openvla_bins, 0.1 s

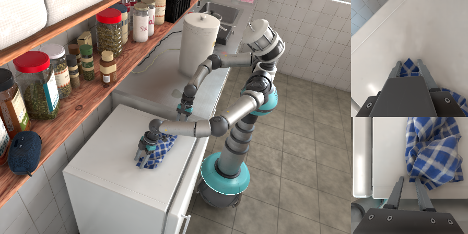R 21 64 1510, -25 89 37, -91 -35 23, 32. L -177 221 1302, -40 78 47, -53 -62 58, 44. Camera 1926, 12 -73 -67

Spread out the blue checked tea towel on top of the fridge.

128 129 129 128 128 128 101 128 129 129 128 128 128 142
